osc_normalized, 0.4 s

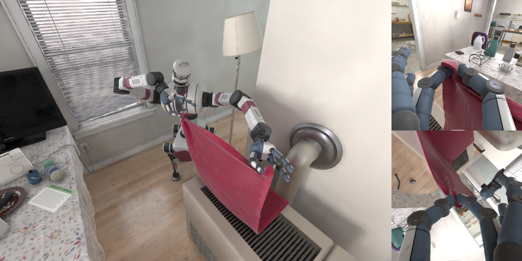R 668 117 1154, 40 67 -62, -42 74 53, 0, tips 0 -10 143, 23 78 145, 0 5 147, -23 78 145. L 994 490 1140, 100 -5 2, -5 -100 0, 0, tips 0 9 144, 23 -77 145, 0 -4 148, -23 -78 145. Camera 1455 346 1615, -80 -16 -57, -18 98 -3

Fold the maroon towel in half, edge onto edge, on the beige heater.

[0.190, -0.163, -0.227, -0.107, 0.064, -0.105, 1.00, 0.000, 0.000, 0.000, 0.000, 0.000, 0.000, 0.000, 0.000, 0.000, 0.000, 0.000, 0.000, 0.166, -0.135, -0.230, 0.000, 0.008, 0.011, 1.00, 0.000, 0.000, 0.000, 0.000, 0.000, 0.000, 0.000, 0.000, 0.000, 0.000, 0.000, 0.000]
